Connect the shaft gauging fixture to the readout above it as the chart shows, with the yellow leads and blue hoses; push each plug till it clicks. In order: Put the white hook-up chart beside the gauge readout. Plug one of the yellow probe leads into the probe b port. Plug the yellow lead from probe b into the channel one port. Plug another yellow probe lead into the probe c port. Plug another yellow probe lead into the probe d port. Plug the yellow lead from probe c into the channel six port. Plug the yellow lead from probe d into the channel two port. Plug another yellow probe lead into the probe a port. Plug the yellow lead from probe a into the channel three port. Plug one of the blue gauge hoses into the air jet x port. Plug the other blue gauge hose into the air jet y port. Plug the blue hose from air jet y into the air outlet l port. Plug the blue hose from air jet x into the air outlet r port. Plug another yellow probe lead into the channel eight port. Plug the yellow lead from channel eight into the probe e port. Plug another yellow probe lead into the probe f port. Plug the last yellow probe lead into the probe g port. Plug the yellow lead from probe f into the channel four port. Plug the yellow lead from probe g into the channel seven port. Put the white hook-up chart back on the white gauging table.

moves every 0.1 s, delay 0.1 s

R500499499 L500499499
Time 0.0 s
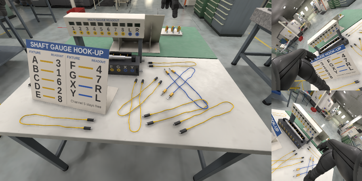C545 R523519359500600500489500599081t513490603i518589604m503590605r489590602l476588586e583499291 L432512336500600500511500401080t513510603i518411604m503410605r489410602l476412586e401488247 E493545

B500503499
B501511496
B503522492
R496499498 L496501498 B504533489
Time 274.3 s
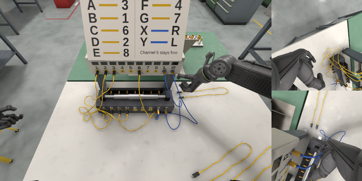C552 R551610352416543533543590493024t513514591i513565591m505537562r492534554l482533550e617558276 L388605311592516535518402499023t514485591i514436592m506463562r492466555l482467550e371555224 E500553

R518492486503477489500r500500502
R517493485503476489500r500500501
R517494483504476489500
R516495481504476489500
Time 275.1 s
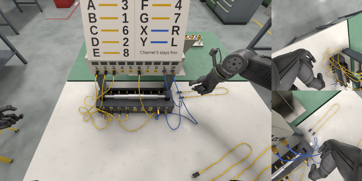C552 R561608340421561496558577527024t514514590i513565592m505537563r492534555l482533550e621555270 L388605311592516535518402499023t514485591i514436592m506463562r492466555l482467550e371555223 E500553

R511502472508476491500
R511504470508476492500
R510505468509477492500
R509506465509477493500
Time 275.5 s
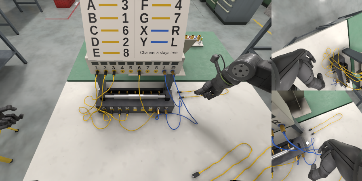C552 R564609330430569482555568548024t514514590i513565592m505537563r492534555l482533550e624553263 L388605311592516535518402499023t514485591i514436592m506463562r492466555l482467550e371555224 E500553

R508507463510477493500
R507509461510476494500
R507511459510476494500
R506512457511477495500
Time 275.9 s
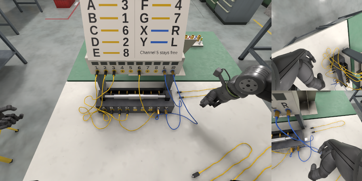C552 R567612318441577474545557568024t514514590i513565592m505537563r492534555l482533550e626551253 L388605311592516535518402499023t514485591i514436592m506463562r492466555l482467550e371555224 E500553

R505513456511477496500
R505515454511477497500
R504516453511476497500
R504518452512476498500e501487459
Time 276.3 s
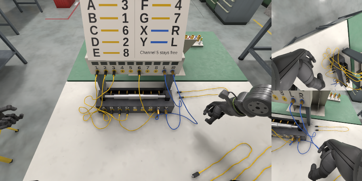C552 R569617305452583470528546584024t514514590i513565592m505537563r492534555l482533550e628547240 L388605311592516535518402499023t514485591i514436592m506463562r492466555l482467550e370555224 E500553

R503520452512477499500
R502521452512477500500
R502523451512477501500
R501525452512477501500
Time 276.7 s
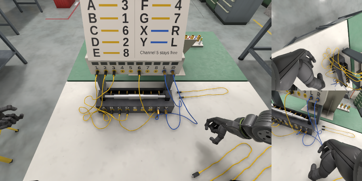C552 R570624290461587471505534594024t514514590i513565592m505537563r492534555l482533550e627543228 L388605311592516535518402499023t514485591i514436592m506463562r492466555l482467550e370555224 E500553

R501527453512477502500
R501529455511477502500
R501531458511477503500
R500533461511477504500
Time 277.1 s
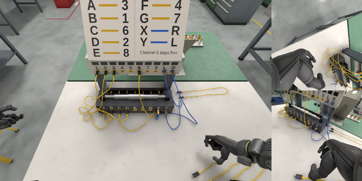C552 R570633276466590473481521596024t514514590i513565592m505537563r492534555l482533550e626539224 L388605311592516535518402499023t514485591i514436592m506463562r492466555l482467550e371555224 E500553

R500536465511477505500
R500540471510477505500
R500543477509479505500
R499544483507484505500
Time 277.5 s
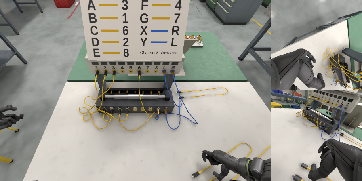C552 R570645266468591476457509590024t514514590i513565592m505537563r492534555l482533550e627542232 L388605311592516535518402499023t514485591i514436592m506463562r492466555l482467550e371555224 E500553

R499541489505490504500
R499529494
R500516497501497500500
hold
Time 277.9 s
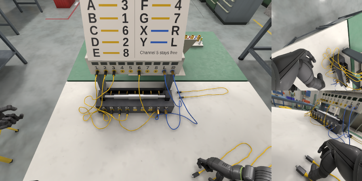C552 R569656264467591477449503586024t514514590i513565592m505537563r492534555l482533550e628551238 L388605311592516535518402499023t514485591i514436592m506463562r492466555l482467550e370555224 E500553

hold
hold
R501500500
hold
hold
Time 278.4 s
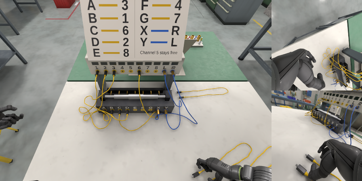C552 R570656264467592476448504585024t514514590i513565592m505537563r492534555l482533550e628551238 L388605311592516535518402499023t514485591i514436592m506463562r492466555l482467550e371555224 E500553

hold
R500505501t500502500i500497500
R499511503t500504500i500495500
R499518504500501500500
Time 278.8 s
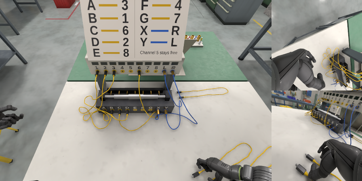C552 R570657264467591476448504585021t514516590i514562592m505537563r492534555l482533550e628552239 L388605311592516535518402499023t514485591i514436592m506463562r492466555l482467550e371555224 E500553

R499523504t500503500i500495500
R499523503t500502500i500496500
R500520502
R501514501t500503500i500498500
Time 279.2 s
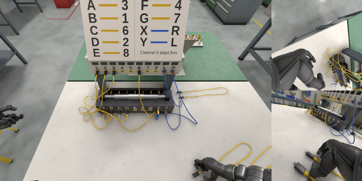C552 R569664265467591476449504586015t514519590i514557592m505537563r492534555l482533550e627559243 L388605311592516535518402499023t514485591i514436592m506463562r492466555l482467550e370555224 E500553

Rt501503500
Rt500502500i500496499m500500499
Rt501506498i501492498m501500497r500500498l500500498
Rt501510496i502488495
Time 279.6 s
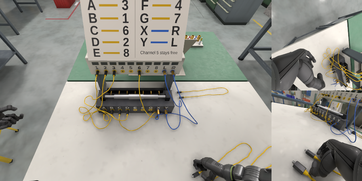C552 R569666266467592477449503586010t514522590i515554590m505537561r492534555l482533550e627560244 L388606311592516535517402499023t514485591i514436592m506463562r492466555l482467550e371555224 E500553

R501501498t500500501i499502501m500500501r500500501l500500501
Rt500497502i499507503l500500501
hold
Rt500496501i499506502
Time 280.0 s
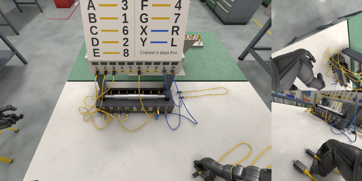C552 R569666265467592477449504586008t515524590i515553590m505536562r492534556l482533550e627560243 L388605311592516535518402499023t514485591i514436592m506463562r492466555l482467550e370555224 E500553

Rt499497501i499505502
Rt499497501
Ri499504502
Rt500501501i500500502
Rt500504500i500497501
Ri500496501
Rt500504500i500495501
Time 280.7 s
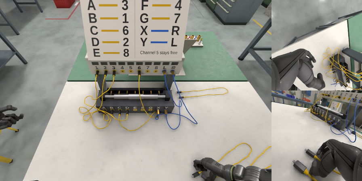C552 R569666265467592477449503586009t515524591i515554591m505537562r492534556l482533550e627560243 L388605311592516535518402499023t514485591i514436592m506463562r492466555l482467550e371555224 E500553

Rt500503500i500496501
Ri500496501
Rt500502500i501495500
Rt500502500
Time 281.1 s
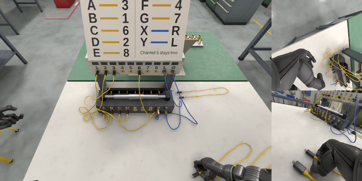C552 R569666265467592477449503586003t515528591i515549591m505536562r492534556l482533550e627560243 L388605311592516535518402499023t514485591i514436592m506463562r492466555l482467550e371555224 E500553

Rt500503500i501495500
Rt500503500i500496500
Rt500501499i500498499r500500499
Rt500508496i501493496m500500498r500500498l500500499
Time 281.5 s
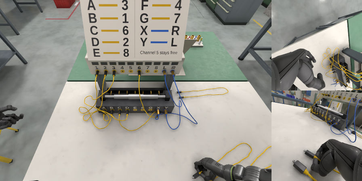C552 R569666265467592477449504586000t515529591i516545592m505536562r492534556l482533550e627560243 L388605311592516535518402499023t514485591i514436592m506463562r492466555l482467550e371555224 E500553

Rt501513493i502488492m500500497l500500498
Rt501513493r500500497l501500498
Rm500500497l501500498
Ri502489493m500500497r500500498l501501498
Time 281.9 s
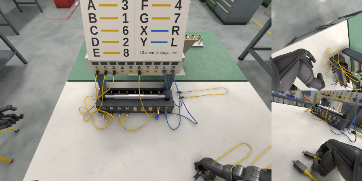C552 R569666265467592476449504586000t515531589i517544590m505537559r492534553l482533548e627560243 L388605311592516535518402499023t514485591i514436592m506463562r492466555l482467550e371555224 E500553

Rt501508496i501492496r500500498l500500498
Rt501507497i501493497m500500497r500500498l500500498
Rt501508496i501492496r500500498l500500498
Rt502510496i502491495m500500498r500500498
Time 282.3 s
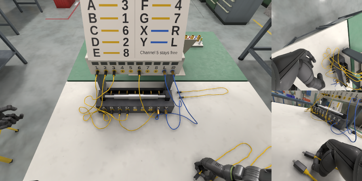C552 R569666265467592476449504586000t514531589i517544591m505537556r492534551l482533545e627560243 L388605311592516535518402499023t514485591i514436592m506463562r492466555l482467550e371555224 E500553

R500499500t502512494i500489493m500500498r500500498l500501498
R500493500t502513494i499489493r500501498
R501486500m500501498
R501480500t502509496i502491495l500501499
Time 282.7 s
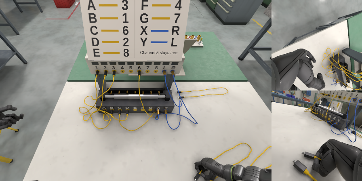C552 R569665265467592476449504586000t514531590i516544591m505537554r492534548l482534543e627559243 L388605311592516535518402499023t514485591i514436592m506463562r492466555l482467550e370555224 E500553

R501479499t502505498i501494497r500501499
R500484499
hold
Rt502506497r499501499
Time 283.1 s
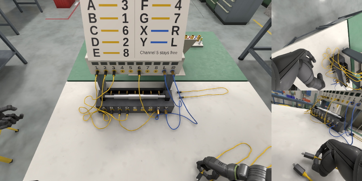C552 R569659265468592476449504586000t514531590i516544592m505538553r492535547l482535543e628554240 L388605311592516535518402499023t514485591i514436592m506463562r492466555l482467550e371555224 E500553

hold
hold
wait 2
R506489504503502500500
R513477510506504499500
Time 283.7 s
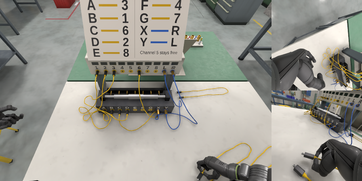C552 R569659265467592476449504586000t514530590i517544592m505538553r491536547l482535543e628553240 L388605311592516535518402499023t514485591i514436592m506463562r492466555l482467550e370555224 E500553

R520462518510504499500
R521452523513503499500
R515444526516499500500t502508497i501492496e497454481
R506441528519495501500t502509496i501491495e495457486
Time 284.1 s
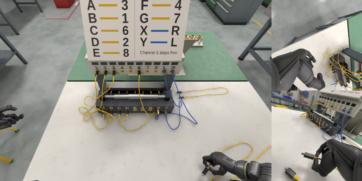C552 R575647271468594487452495588000t514530590i517544592m505538553r491536547l482535543e627541234 L388605311592516535518402499023t514485591i514436592m506463562r492466555l482467550e370555224 E500553

R494444527520490502500t502510495i501490494
R484450524521486504500t503512494i502489493
R477458519520483505500t503513493i502488492
R473464514519482506500t503514492i502487491
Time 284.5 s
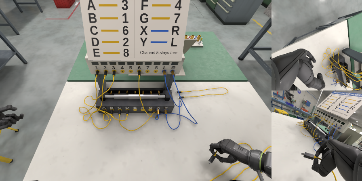C552 R573630280467594504444477579000t514531590i516544592m505538553r491536547l482535543e626532231 L388605311592516535518402499023t514485591i514436592m506463562r492466555l482467550e371555224 E500553

R470470509518481506500
R469474506518480506500
R469477504517480506500
R469479502517479506500
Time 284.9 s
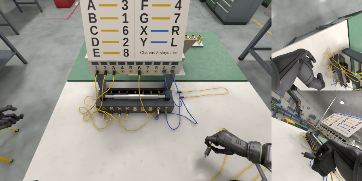C552 R564621284460590515431459560000t514531590i516544592m505538553r491536547l482535543e626531233 L388605311592516535518402499023t514485591i514436592m506463562r492466555l482467550e370555224 E500553

R470481500516479506500t503512494i502489493
R470482498516479506500t502508497i501493496
R471484496516479505500t502507497i501494496
R472486494516479505500i501493496
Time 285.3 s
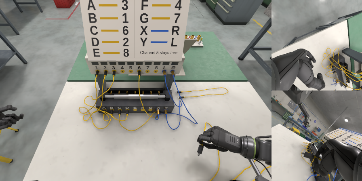C552 R554614284450584520423447534000t513531590i516544592m505538553r491536547l482535543e627535235 L388605311592516535518402499023t514485591i514436592m506463562r492466555l482467550e370555224 E500553

R473488493516479504500
R474489492516479504500
R476490491516479504500
R477492490516479503500
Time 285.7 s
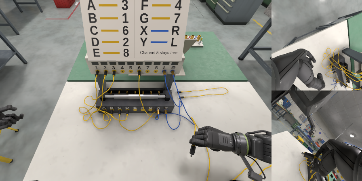C552 R545610283442579522421440506000t513530590i516544592m505538553r491536547l482535543e627539238 L388605311592516535518402499023t514485591i514436592m506463562r492466555l482467550e371555224 E500553

R479494490516479503500
R479495490516479502500i501493496
R481497491516479502500
R482498491516479501500
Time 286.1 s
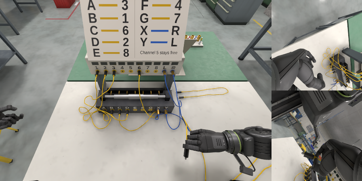C552 R538608280435573521424439478000t513530590i516544592m505538553r491536547l482535543e628546241 L388605311592516535518402499023t514485591i514436592m506463562r492466555l482467550e371555224 E500553

R484500491517479501500
R484501491517479500500
R486503492517479500500
R487504493517480499500
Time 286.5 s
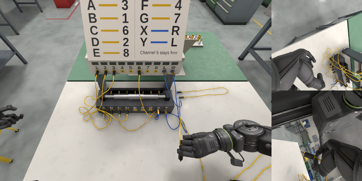C552 R532608277430569518433445450000t513530590i516544592m505538553r491536547l482535543e627554244 L388605311592516535518402499023t514485591i514436592m506463562r492466555l482467550e371555224 E500553

R488505494518480499500
R488506495518480498500
R489508497518480498500
R490509498518481497500
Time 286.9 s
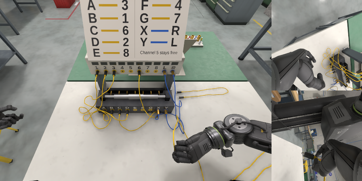C552 R528610275427566516446458427000t513530590i516544592m505538553r491536547l482535543e626562249 L388605311592516535518402499023t514485591i514436592m506463562r492466555l482467550e371555224 E500553

R490510500519481497500t502509496i502492495
R491510501519482496500t502510495i502491494
R491511503520482496500t502511494i502490493
R492512506520483496500t503512493i503489492
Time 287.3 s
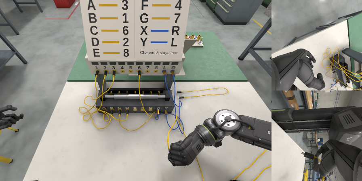C552 R524613275426566514462476411000t513531590i516544592m505538553r491536547l482535543e623569254 L388605311592516535518402499023t514485591i514436592m506463562r492466555l482467550e371554224 E500553

R492512508520483496500t503514493i503488492
R492513509520483496500i503487491
R491513511520483495500t503514493
R491513513521484495500
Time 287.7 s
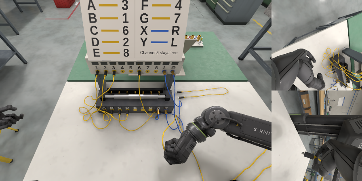C552 R522617278426566514479497402000t513531590i516544592m505538553r491536547l482535543e619576260 L388605311592516535518402499023t514485591i514436592m506463562r492466555l482467550e371554224 E500553

R491512515521484495500
R491512517522485495500e484511525
R490512519522485495500
R489511521522486495500
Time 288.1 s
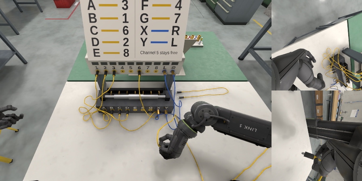C552 R519621283427566516497521402000t513531590i516544592m505538553r491536547l482535543e614580268 L388605311592516535518402499023t514485591i514436592m506463562r492466555l482467550e371555224 E500553

R488511523522486495500
R487510524523487495500e482503527
R487510525523487495500e482498529
R486509527523487495500e482492532
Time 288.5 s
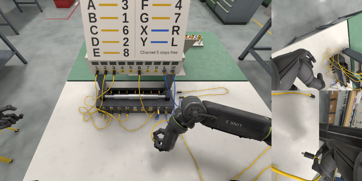C552 R514625291427566521513543411000t513531590i516544592m505538553r491536547l482535543e609582276 L388605311592516535518402499023t514485591i514436592m506463562r492466555l482467550e371554224 E500553

R485509528523487495500e481495530
R483509530524488495500e479499527
R482510531524488495500e477500526
R481510532524488496500e477497526
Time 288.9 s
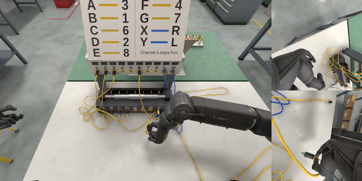C552 R509628300428563527527563427000t513531590i516544592m505538553r491536547l482535543e602581285 L388605311592516535518402499023t514485591i514436592m506463562r492466555l482467550e371554224 E500553

R480512533524488496500e476497525
R478514534524488497500
R477521535523487497500
R477530535523487497500
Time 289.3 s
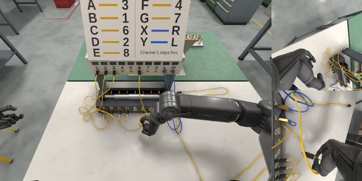C552 R503632311426559533539577450000t513531590i516544592m505538553r491536547l482535543e595581292 L388605311592516535518402499023t514485591i514436592m506463562r492466555l482467550e371555223 E500553

R481543532520488497500
R486553526516489498500
R493554517511491498500
R499549509507494499500
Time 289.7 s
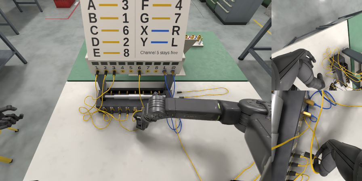C552 R496645322423554534547584472000t513531590i516544592m505538553r491536547l482535543e587587294 L388605311592516535518402499023t514485591i514436592m506463562r492466555l482467550e371555223 E500553

R502533503504496499500
R503518500
hold
Rt502510495i502491494
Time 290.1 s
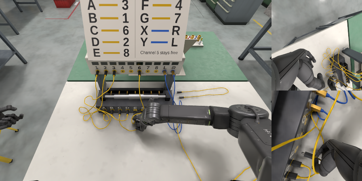C552 R496655323422553533549585478000t513531590i516544592m505538553r491536547l482535543e585590292 L388605311592516535518402499023t514485591i514436592m506463562r492466555l482467550e371555223 E500553

Rt502506497i501494496
hold
hold
hold
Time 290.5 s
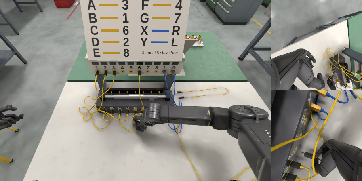C552 R496656323422553533549585478000t514531590i516544592m505538553r491536547l482535543e585590292 L388605311592516535518402499023t514485591i514436592m506463562r492466555l482467550e371555223 E500553

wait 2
R501499503
R501499506
R501499509
R501500510
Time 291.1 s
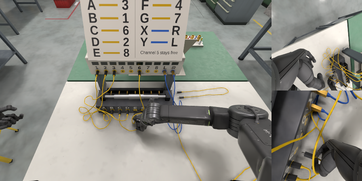C552 R496656325422553533549585478000t514531590i516544592m505538553r491536547l482535543e585590293 L388605311592516535518402499023t514485591i514436592m506463562r492466555l482467550e371555223 E500553

R501500511
R501499511
Re497496505
R501499504
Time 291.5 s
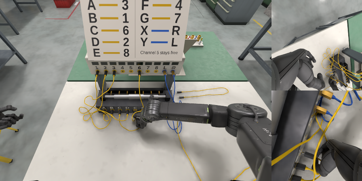C552 R496656328422553533549585478000t514531590i516544592m505538553r491536547l482535543e584589294 L388605311592516535518402499023t514485591i514436592m506463562r492466555l482467550e371555223 E500553

Rt502508497i502492496
Rt502509496i502491495
Rt502510495i502490494
Rt503511494i502489493
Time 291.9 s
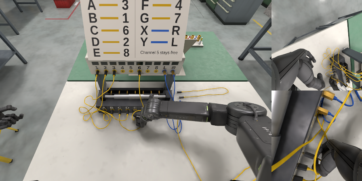C552 R496656329422553533549585478000t513531590i516545592m505538553r491536547l482535543e584589295 L388605311592516535518402499023t514485591i514436592m506463562r492466555l482467550e371555224 E500553

Rt503513493i503488492
Rt503514493i503486491
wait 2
R501500501
R501501501
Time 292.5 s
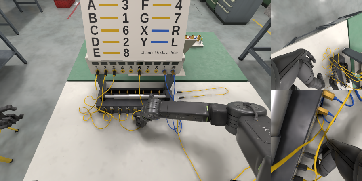C552 R496656329422553533549585478000t513532590i516544592m505538553r491536547l482535543e584589295 L388605311592516535518402499023t514485591i514436592m506463562r492466555l482467550e371555224 E500553

R501502502
R501502502
R501502505
R501501509
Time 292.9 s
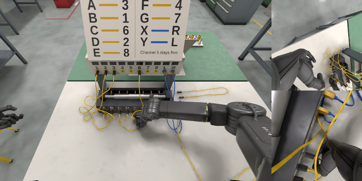C552 R496656329422553533549585478000t513532590i516544592m505538553r491536547l482535543e583589295 L388605311592516535518402499023t514485591i514436592m506463562r492466555l482467550e371555224 E500553

R501500511
R501499511
R501499510
hold
